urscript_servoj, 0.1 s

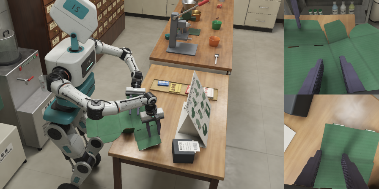R joints 84 29 -90 72 83 -78 -72, 595 -170 858, 13 6 -99, -89 -43 -14, 45. L joints 53 43 -72 110 83 -41 -25, 433 -21 863, 14 -78 -61, -98 -19 3, 37. Torso joints 343. Base. Camera 795 -1432 2033, -18 80 -58, 97 23 2
servoj([1.4664, 0.5067, -1.5699, 1.2540, 1.4534, -1.3615, -1.2634]) # right
rq_move(165) # right
servoj([0.9168, 0.7520, -1.2586, 1.9199, 1.4565, -0.7181, -0.4438]) # left
rq_move(181) # left
set_torso([0.343])
set_base([0.000, 0.000, 0.0000])

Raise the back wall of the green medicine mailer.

servoj([0.9791, 0.6068, -1.3004, 1.8785, 1.1784, -0.8025, -0.0952]) # left
rq_move(176) # left
